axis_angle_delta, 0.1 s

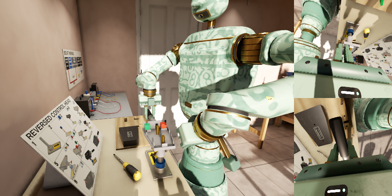R 351 -54 146, -1 -1 -100, -98 21 0, 28. L 372 286 193, -11 -63 -77, 98 -17 0, 8. Base. Camera 635 598 455, -37 -89 -28, -92 38 -1

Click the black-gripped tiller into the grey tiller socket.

right position: 0.0 0.4 0.0; rotation: 0.97 -0.02 0.25 0.7; gripper: 0.0
left position: 0.0 0.1 0.0; rotation: -0.82 0.56 0.04 0.1; gripper: 0.0
base: 0.0 0.0 0.0
